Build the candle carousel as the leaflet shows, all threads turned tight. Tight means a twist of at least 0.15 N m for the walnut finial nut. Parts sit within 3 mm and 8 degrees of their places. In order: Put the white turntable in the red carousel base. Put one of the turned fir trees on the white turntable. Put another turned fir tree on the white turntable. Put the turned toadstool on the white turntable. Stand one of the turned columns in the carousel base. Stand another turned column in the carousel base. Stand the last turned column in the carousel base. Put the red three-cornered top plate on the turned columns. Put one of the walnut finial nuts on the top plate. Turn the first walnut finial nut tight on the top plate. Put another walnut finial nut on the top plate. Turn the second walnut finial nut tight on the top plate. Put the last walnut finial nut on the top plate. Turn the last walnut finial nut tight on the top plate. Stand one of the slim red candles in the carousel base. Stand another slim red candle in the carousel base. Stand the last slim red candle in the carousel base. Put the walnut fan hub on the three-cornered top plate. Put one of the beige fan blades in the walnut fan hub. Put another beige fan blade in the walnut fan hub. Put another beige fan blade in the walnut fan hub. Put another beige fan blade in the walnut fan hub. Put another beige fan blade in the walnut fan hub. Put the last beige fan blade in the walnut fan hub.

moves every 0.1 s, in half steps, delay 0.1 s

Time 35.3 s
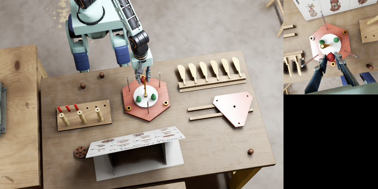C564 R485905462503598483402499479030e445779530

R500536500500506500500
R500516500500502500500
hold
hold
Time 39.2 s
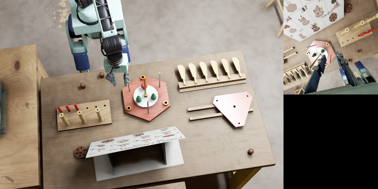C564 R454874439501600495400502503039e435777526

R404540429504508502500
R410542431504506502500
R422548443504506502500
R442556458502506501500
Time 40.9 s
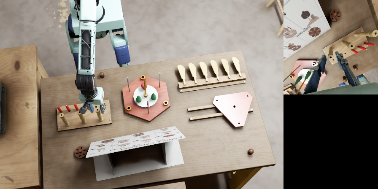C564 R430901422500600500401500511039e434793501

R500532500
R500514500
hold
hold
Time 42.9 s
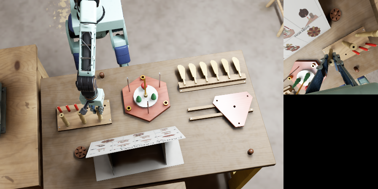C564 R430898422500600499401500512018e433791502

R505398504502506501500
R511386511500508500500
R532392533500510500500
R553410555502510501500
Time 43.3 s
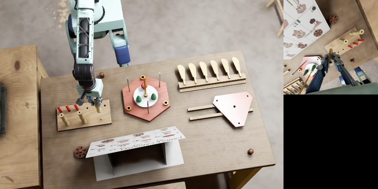C564 R433875425500600499402501518018e432784512

R573442574502508501500
R583470585502508501500
R591482587502508501500
R596486582502506501500
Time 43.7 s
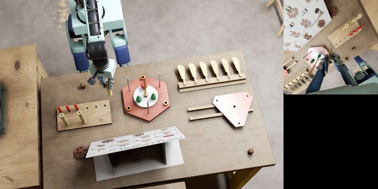C564 R450866442500600499403500524018e433776528

R602486572503506499500
R610486562503508499500e522496531
R613486550502508501500
R618486544500508500500
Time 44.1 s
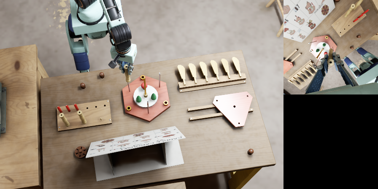C564 R474862456499600499404499529018e437775535

R618488535501506498500
R612492528501506498500
R600500521501506498500
R579510518500506500500
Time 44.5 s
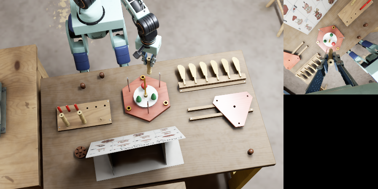C564 R498861463499600500406499534018e446778534

R547520511501504498500
R520526504
R504518500499502497500
hold
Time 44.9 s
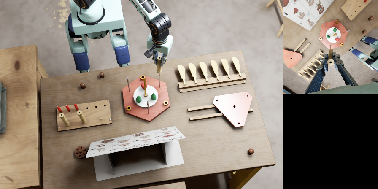C564 R504865465500600500407500536018e450780533

hold
hold
hold
R500502500
R500504500
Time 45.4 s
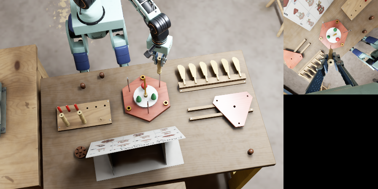C564 R504865465500600499407500537018e449780533

R501508498501500498500
R501508498
R500508500
R499510502
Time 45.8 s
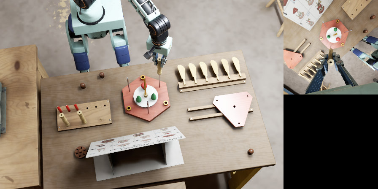C564 R504867465501600500407501537018e449780533

R500510500
R500508500
R500506500
hold
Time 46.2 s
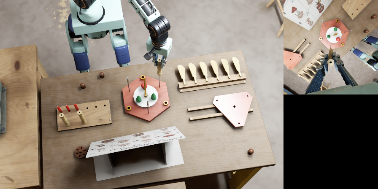C564 R504869465501600500407501537018e450780532

hold
hold
R500522500
R500548500
R500568500
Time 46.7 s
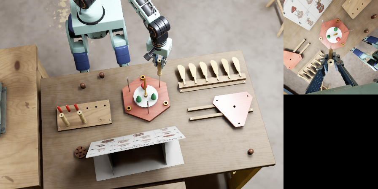C564 R504871465501600500407501537018e450780532

R500578500
R500582500498500499500
R500582500
R500578500
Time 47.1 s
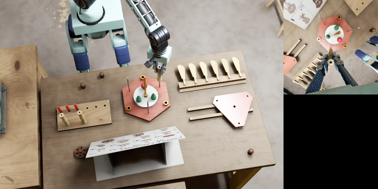C564 R504889465501600499407501536018e455784528

R501568498
R500550500
R500534500
R500520500
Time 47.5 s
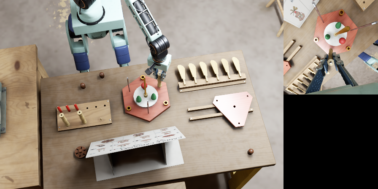C564 R504903465501600499407501537018e458787525

R500514500
R500508500
hold
hold
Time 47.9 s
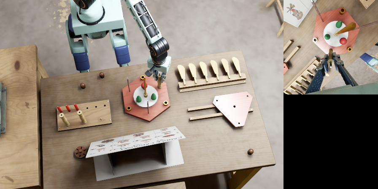C564 R504905465501600499407501536018e459788525

R500500500500500500512
hold
hold
hold
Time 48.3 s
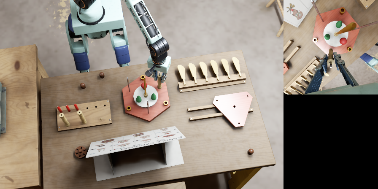C564 R504905464501600499407501536030e459788525

R500496500
R500476500500502500500
R500450500500504500500
R499420502500508500500
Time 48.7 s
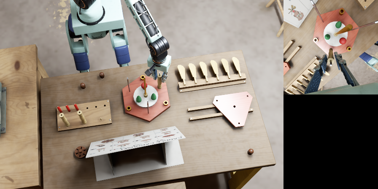C564 R504900465501600499407501538030e457786526

R498398499500514500500
R491386496502518501500e477476529
R476388490502520501500
R447414475502522501500
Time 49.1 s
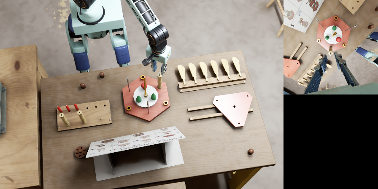C564 R502877464501600499413501549030e451780532

R413444459501522503508
R394476448502520501500
R390496447502520501500
R386504445500518500500
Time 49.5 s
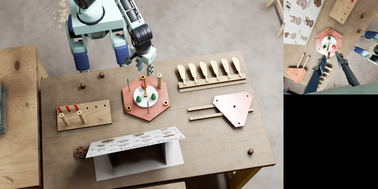C564 R481869453501600500422501562038e443778531

R386506447499518502500
R386504447499518502500
R386504445499518502500
R388504446500518500500
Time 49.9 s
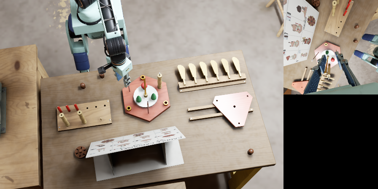C564 R456870441500600499431501572038e438778525

R390504447500518500500
R386504447499518502500
R386504445499518502500
R390506447500518500500
